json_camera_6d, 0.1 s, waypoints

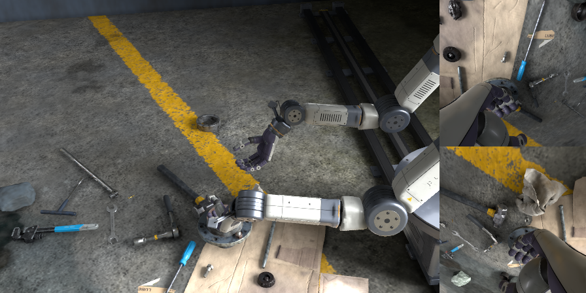R 61 29 1680, -93 32 -16, 16 78 60, 43, tips 15 18 124, 21 76 125, 4 76 125, -12 77 122, -27 79 109. L -26 173 1481, -53 -36 77, -11 -87 -48, 44, tips 15 -17 124, 21 -76 125, 4 -76 125, -12 -77 122, -28 -79 110. Base. Camera 1250, -5 -82 -57
{"right": {"position": [0.061, 0.029, 1.680], "rotation": [-0.318, -0.532, 0.785, 0.165, 0.784, 0.598], "gripper": 0.043, "thumb": [0.015, 0.018, 0.124], "index": [0.021, 0.076, 0.125], "middle": [0.004, 0.076, 0.125], "ring": [-0.012, 0.077, 0.122], "little": [-0.027, 0.079, 0.109]}, "left": {"position": [-0.026, 0.173, 1.481], "rotation": [-0.843, 0.343, -0.415, -0.114, -0.867, -0.485], "gripper": 0.044, "thumb": [0.015, -0.017, 0.124], "index": [0.021, -0.076, 0.125], "middle": [0.004, -0.076, 0.125], "ring": [-0.012, -0.077, 0.122], "little": [-0.028, -0.079, 0.110]}, "base": [0.000, 0.000, 0.000]}

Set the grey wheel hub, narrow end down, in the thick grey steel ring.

{"right": {"position": [0.063, 0.064, 1.705], "rotation": [-0.323, -0.533, 0.782, 0.164, 0.783, 0.601], "gripper": 0.043, "thumb": [0.015, 0.017, 0.124], "index": [0.021, 0.077, 0.125], "middle": [0.004, 0.076, 0.125], "ring": [-0.012, 0.078, 0.122], "little": [-0.027, 0.079, 0.109]}, "left": {"position": [-0.023, 0.208, 1.505], "rotation": [-0.845, 0.341, -0.413, -0.115, -0.868, -0.483], "gripper": 0.044, "thumb": [0.015, -0.017, 0.124], "index": [0.021, -0.076, 0.125], "middle": [0.004, -0.077, 0.125], "ring": [-0.012, -0.078, 0.122], "little": [-0.028, -0.080, 0.109]}, "base": [0.000, 0.000, 0.001]}
